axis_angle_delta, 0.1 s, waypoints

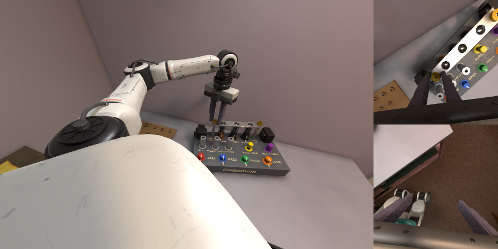R 330 -260 1092, 0 0 -100, 0 -100 0, 128. L 452 425 971, 0 0 -100, 33 -94 0, 32. Base. Head 62 40. Camera 110 75 1337, 36 68 -64, 88 -47 0

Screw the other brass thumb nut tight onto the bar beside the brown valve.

right position: 0.0 -0.1 0.0
left position: 0.2 -0.7 2.0; rotation: 0.00 -0.01 1.00 6.3; gripper: 7.2
base: 0.0 0.0 0.0
head: -0.2 0.0
